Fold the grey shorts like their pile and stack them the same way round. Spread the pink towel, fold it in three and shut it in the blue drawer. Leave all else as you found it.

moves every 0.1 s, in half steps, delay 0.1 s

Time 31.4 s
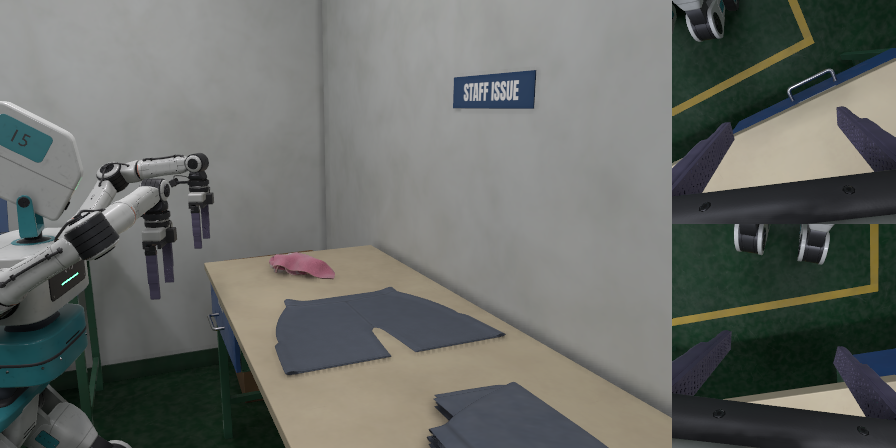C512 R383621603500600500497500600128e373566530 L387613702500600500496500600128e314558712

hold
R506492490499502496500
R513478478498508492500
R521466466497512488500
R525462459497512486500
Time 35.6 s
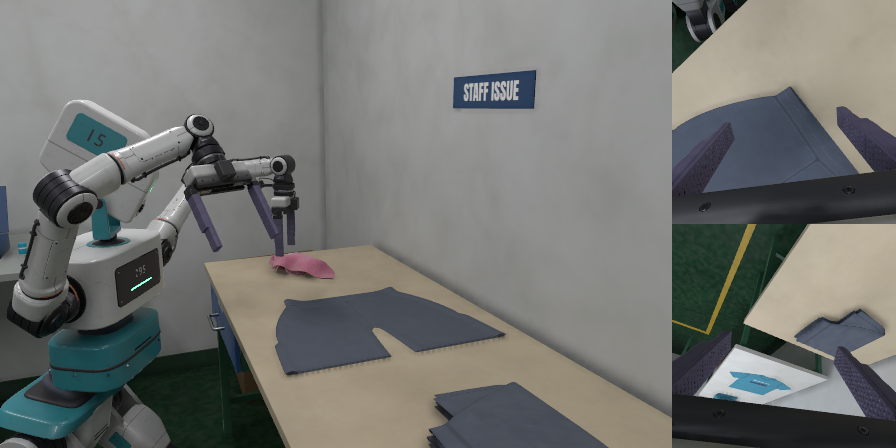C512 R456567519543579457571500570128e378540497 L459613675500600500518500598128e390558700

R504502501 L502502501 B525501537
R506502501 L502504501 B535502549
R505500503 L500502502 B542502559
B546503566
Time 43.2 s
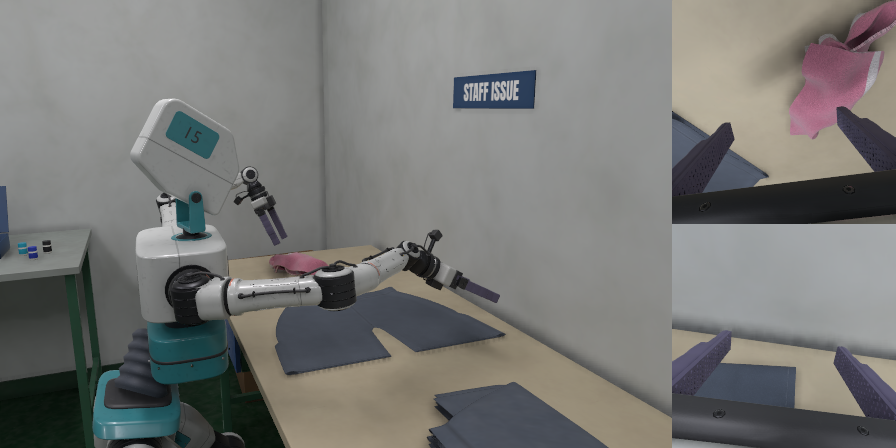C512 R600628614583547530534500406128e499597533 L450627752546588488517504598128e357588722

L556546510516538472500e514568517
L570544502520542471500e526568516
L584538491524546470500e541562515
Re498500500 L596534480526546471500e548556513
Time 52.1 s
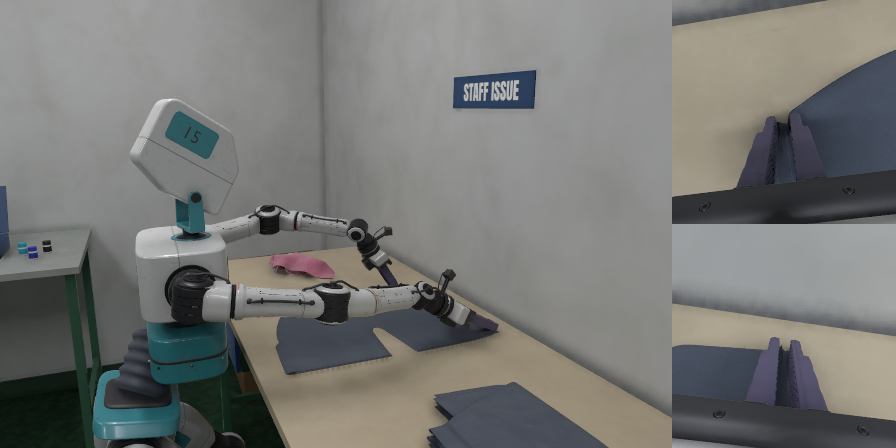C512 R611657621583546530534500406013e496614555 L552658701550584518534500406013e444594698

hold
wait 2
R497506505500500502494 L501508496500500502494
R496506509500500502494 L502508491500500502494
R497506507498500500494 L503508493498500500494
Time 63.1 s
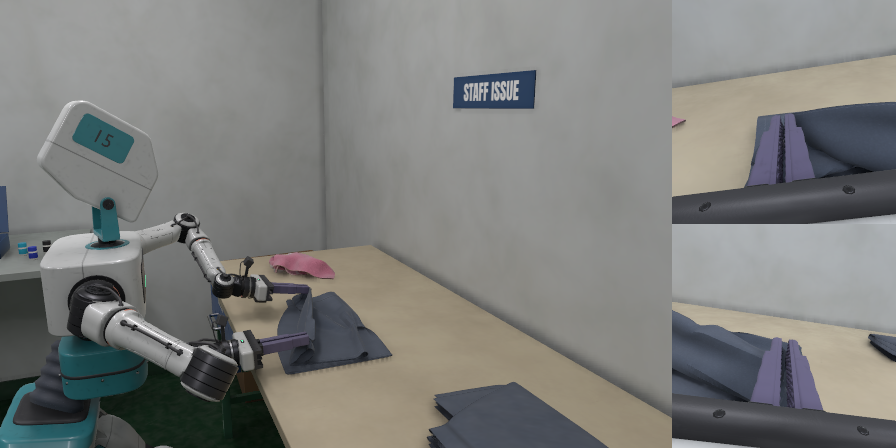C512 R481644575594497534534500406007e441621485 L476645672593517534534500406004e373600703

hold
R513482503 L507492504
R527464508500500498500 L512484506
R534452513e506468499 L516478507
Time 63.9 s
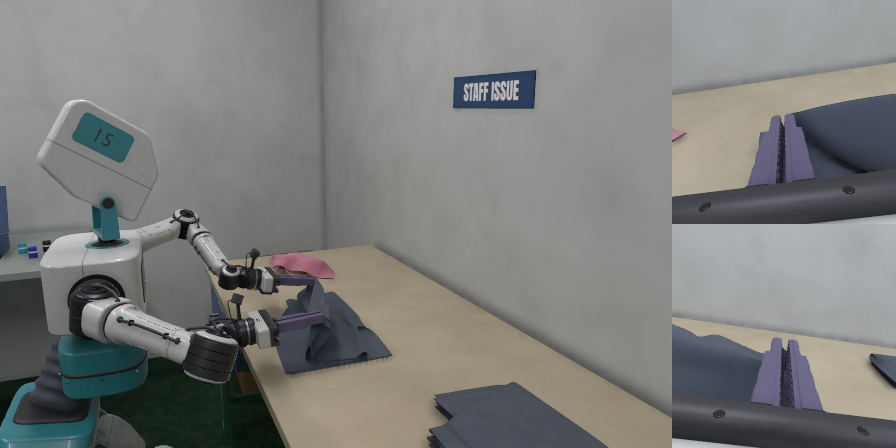C512 R493627579594494534534500406007e442611484 L482638675592517534535500406004e373596703

R552438521501500498500 L525472509
R556440522501500496500 L527472510501500498500
R561442523 L529474510
R563446524501500498500 L531478511
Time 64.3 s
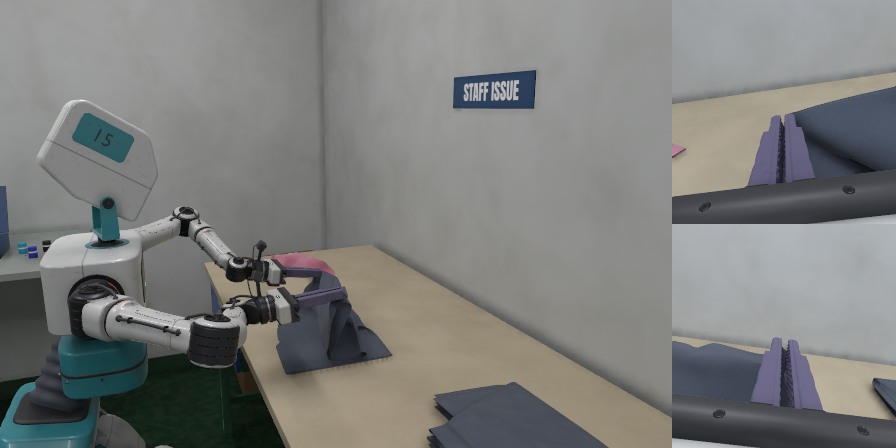C512 R506614584594492534534500406007e444605487 L488632677593516534535500406004e375594702

R567448523501500496500e509474522 L531478511
R569454525e510474526 L531480511500500498500e510486491
R570460527501500498500e511482530 L531480511e512486491
R568464525501500498500e512486532 L532482513
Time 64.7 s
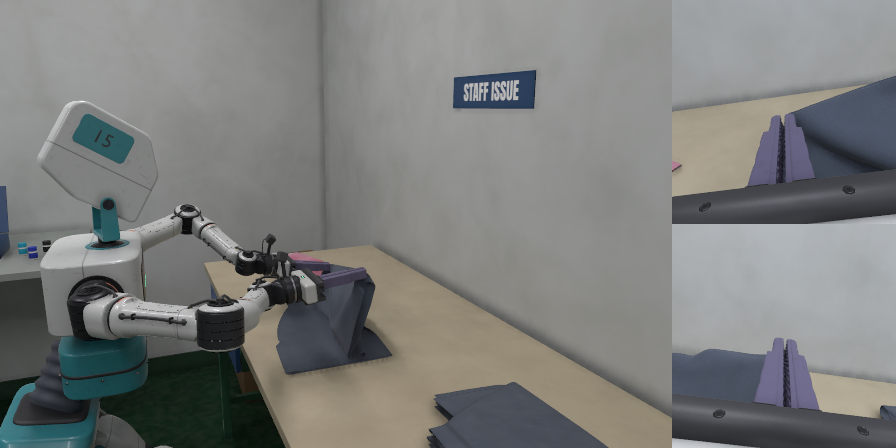C512 R522603589593489534534500406003e446600493 L495627679593515534535500406004e377591700

R566470526501500496500e509488531 L529488512
R563472524e510492535 L527486510501500498500
R558476521e510498535 L527486510
R552478519500500498500e507492529 L525490509
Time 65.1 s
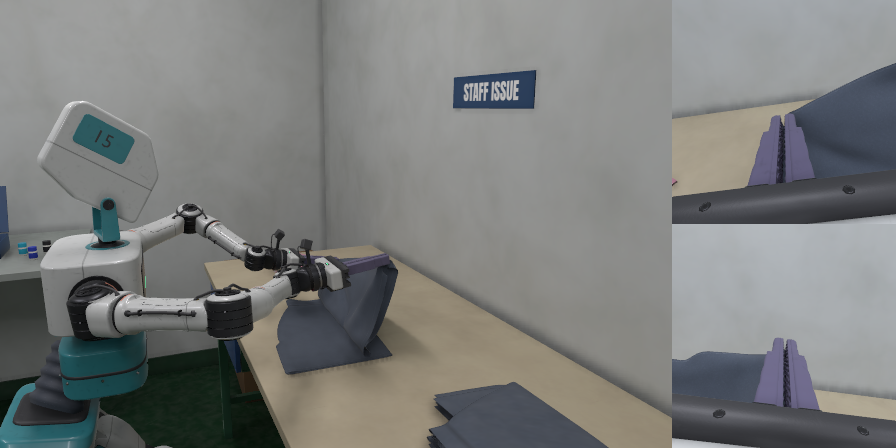C512 R534597594593487534534500406003e448598499 L501624682593514534535500406004e379591698

R545486516 L518494508
R525492511 L509496504
L502496501
R500500498
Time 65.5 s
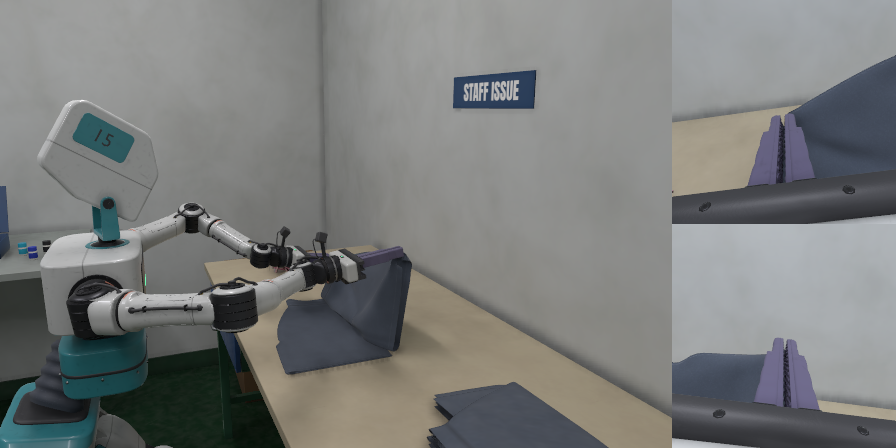C512 R542594597593487534534500406003e450597505 L505623683593514534535500406004e381590697

R500500498501500498500
hold
R500500500500500500500
hold
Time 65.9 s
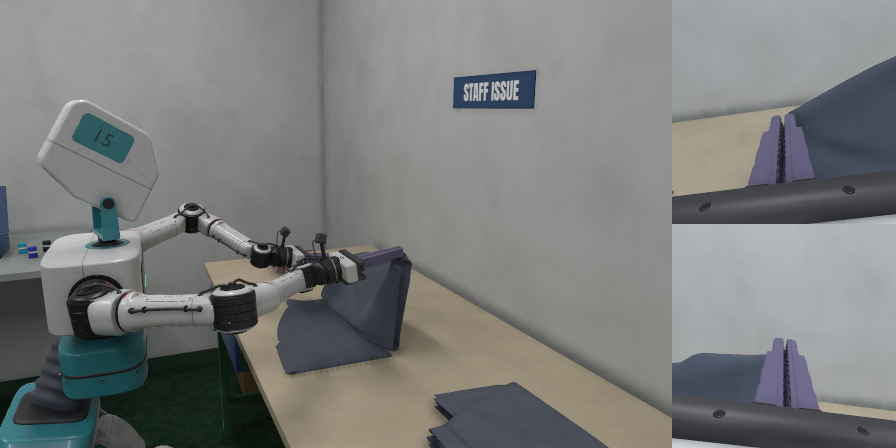C512 R542594597593486534534500406003e450597505 L505623683593514534535500406004e381590697

hold
hold
hold
hold
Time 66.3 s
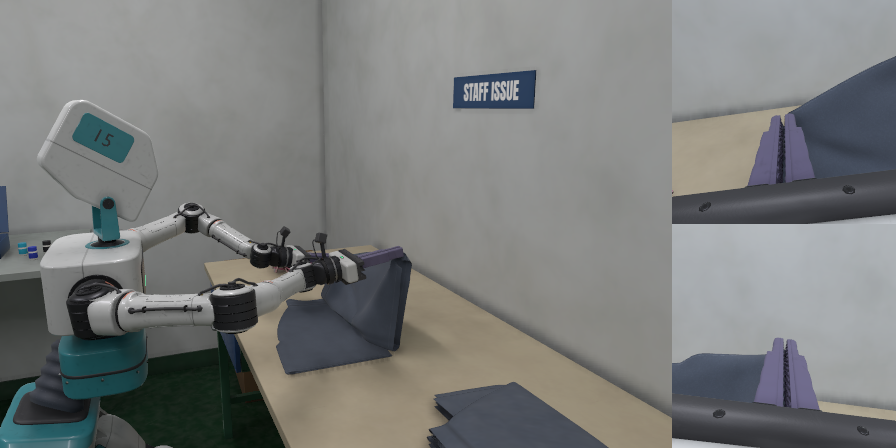C512 R542594597593486534534500406003e450597505 L505623683593514534535500406004e381590697

hold
hold
hold
hold
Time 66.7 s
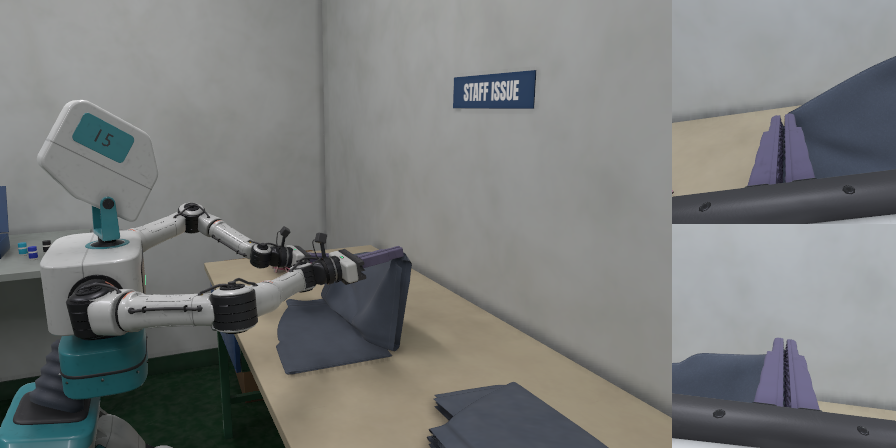C512 R542594597593486534534500406003e450597505 L505623683593514534535500406004e381590697

hold
hold
hold
R488508494 L493504497
R477516489 L488506494500500498500
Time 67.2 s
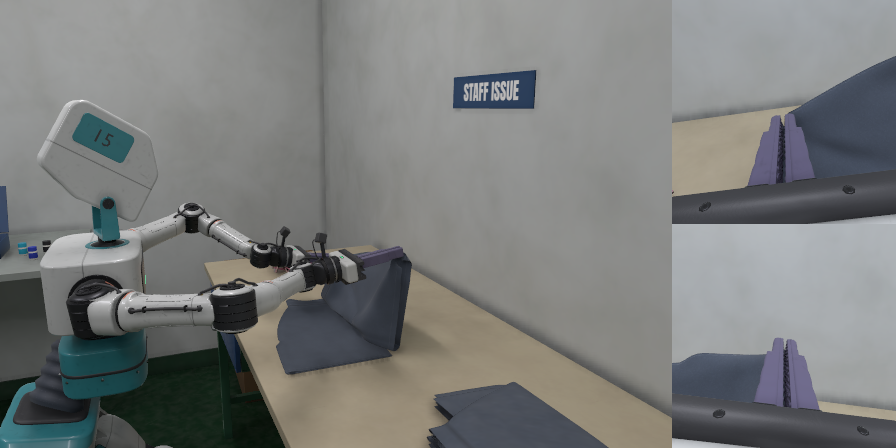C512 R542594597593486534534500406003e450597505 L504623683593514534535500406004e381590697

R472522486 L485508495501500498500
R468524487 L483510496501500498500
R464526486 L482510494501500498500
R464528486 L482512492501500496500
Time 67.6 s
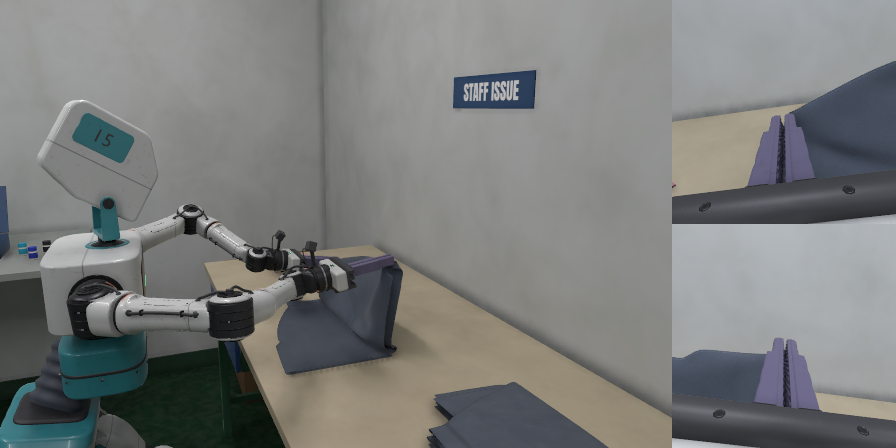C512 R534600593593486534534500406003e448600499 L500625681593512534534500406004e379592698

R461530484 L480514492
R459534483 L478514493501500498500
R457534483 L478512493501500498500
R459538483e493510481 L477514491501500496500
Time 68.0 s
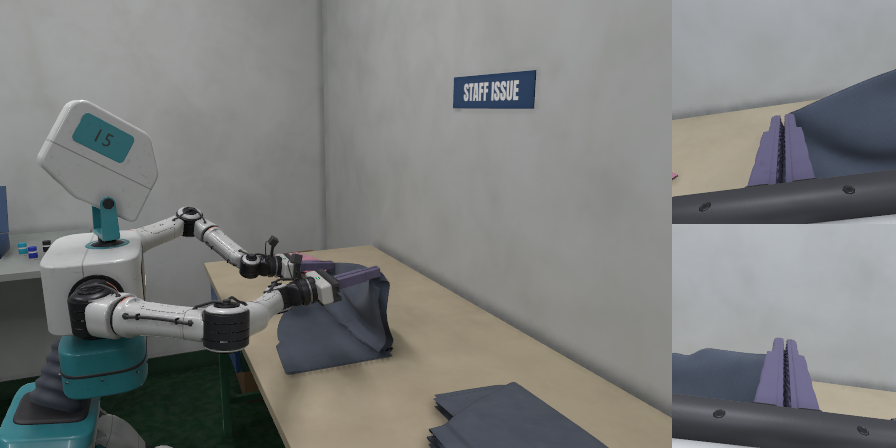C512 R524608590593486534534500406003e447604494 L496628680594510534534500406004e377595700

R459538483e494512483 L477516491e497508503
R457538483 L478516493501500496500
R457542483 L478514493
R459542483 L478518493501498498500
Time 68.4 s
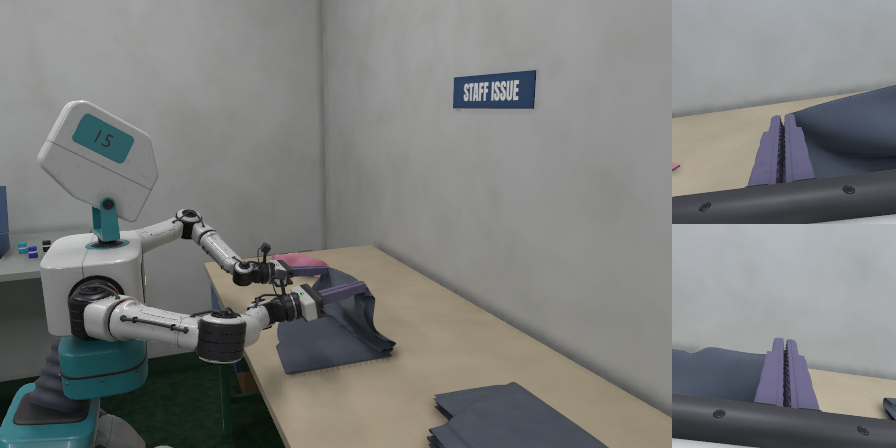C512 R515617586593486534534500406003e445608490 L490632678594507534534500406004e376597701

R459542483 L477518491501498496500
R459542483 L479518490501500496500
R461540484 L480518494501500498500
R462538486 L482518494501500498500
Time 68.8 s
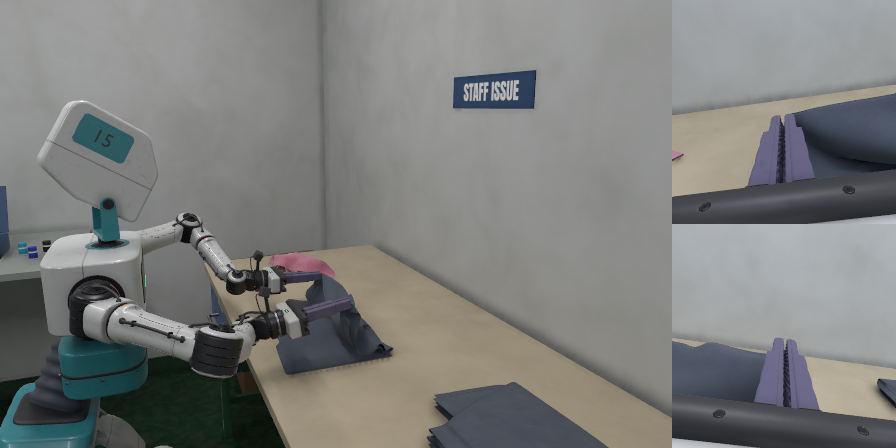C512 R506626582593486534534500406003e444613487 L486636676594504534534500406004e375601702

R464536486 L482518494501500496500
R466534485e495514495 L484516493
R470532486 L484516493501500498500
R473530488 L486516495501500498500
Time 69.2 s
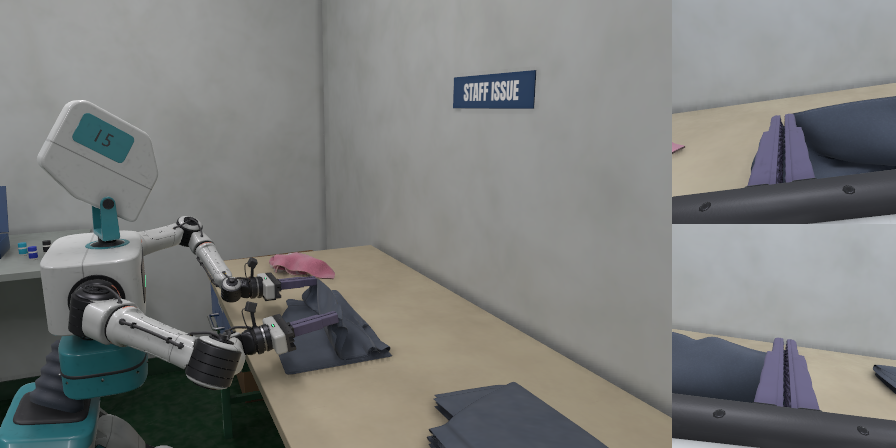C512 R498633580593486534535500406003e442616486 L482639675594502534534500406004e375603702

R475528489 L489512496
R478524493 L489510496500500498500
R487512497
L498502500
